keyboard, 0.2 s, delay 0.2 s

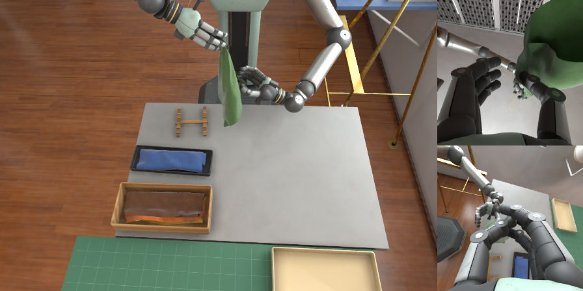R -19 663 811, 82 56 -12, 8 -32 -95, 0, tips 0 0 143, 23 -8 143, 0 12 151, -23 -5 143. L 51 887 869, -89 -40 20, -22 0 -98, 30, tips 0 25 145, 23 -23 147, 0 -23 147, -23 -23 146. Base. Camera 1870, -3 84 54, 100 4 0

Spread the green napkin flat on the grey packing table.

L> d1 r1 s1 x1
